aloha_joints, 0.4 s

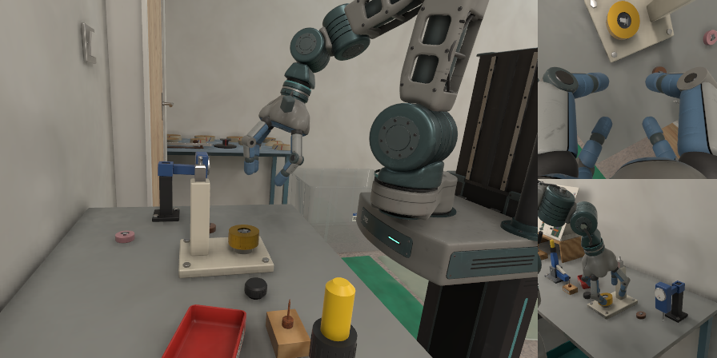R joints -41 102 -15 137 -27 49 26, 402 -51 142, 31 6 -95, 41 -91 7, 68, tips 0 -44 158, 44 0 157, 0 43 157, -44 0 157. Torso joints 533. Base. Camera 564 603 297, -24 -94 -25, -97 23 6
[-0.717, 1.780, -0.267, 2.394, -0.471, 0.857, 0.460, 0.43, 0.000, -0.044, 0.158, 0.044, 0.000, 0.157, 0.000, 0.043, 0.157, -0.044, 0.000, 0.157, 0.533, 0.000, 0.000, 0.000]

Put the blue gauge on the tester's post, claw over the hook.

[-0.547, 1.919, -0.187, 2.317, -0.781, 0.779, 0.622, 0.42, 0.000, -0.044, 0.157, 0.043, 0.000, 0.157, 0.000, 0.043, 0.157, -0.044, 0.000, 0.157, 0.533, 0.000, 0.000, 0.000]
